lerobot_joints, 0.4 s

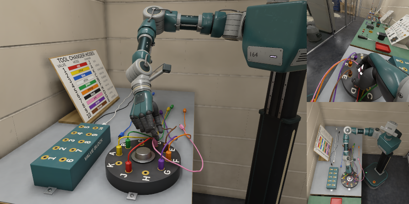R joints 98 39 -128 97 -38 20 156, 509 -17 99, -31 31 -90, 69 73 2, 19, tips 15 24 124, 15 71 125, 6 43 74, -10 40 67, -22 39 58. Torso joints 779. Base. Camera 808 504 404, -45 -83 -32, -88 47 1
{"j1.pos": 97.9, "j2.pos": 39.0, "j3.pos": -128.3, "j4.pos": 96.8, "j5.pos": -38.3, "j6.pos": 19.8, "j7.pos": 155.5, "grip.pos": 19, "thumb_x.pos": 14.7, "thumb_y.pos": 23.7, "thumb_z.pos": 124.2, "index_x.pos": 15.0, "index_y.pos": 71.4, "index_z.pos": 125.2, "middle_x.pos": 6.2, "middle_y.pos": 43.3, "middle_z.pos": 74.0, "ring_x.pos": -10.2, "ring_y.pos": 39.8, "ring_z.pos": 67.2, "little_x.pos": -21.6, "little_y.pos": 39.4, "little_z.pos": 57.7, "t1.pos": 778.7, "forward.pos": 0.0, "left.pos": 0.0, "turn_left.pos": 0.0}

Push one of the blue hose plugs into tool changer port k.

{"j1.pos": 103.9, "j2.pos": 40.7, "j3.pos": -127.4, "j4.pos": 96.7, "j5.pos": -45.4, "j6.pos": 29.1, "j7.pos": 150.1, "grip.pos": 19, "thumb_x.pos": 15.2, "thumb_y.pos": 23.8, "thumb_z.pos": 124.2, "index_x.pos": 15.4, "index_y.pos": 70.1, "index_z.pos": 124.9, "middle_x.pos": 6.2, "middle_y.pos": 43.5, "middle_z.pos": 74.9, "ring_x.pos": -10.2, "ring_y.pos": 39.9, "ring_z.pos": 67.4, "little_x.pos": -21.7, "little_y.pos": 39.3, "little_z.pos": 59.5, "t1.pos": 778.2, "forward.pos": 0.0, "left.pos": 0.1, "turn_left.pos": 0.0}
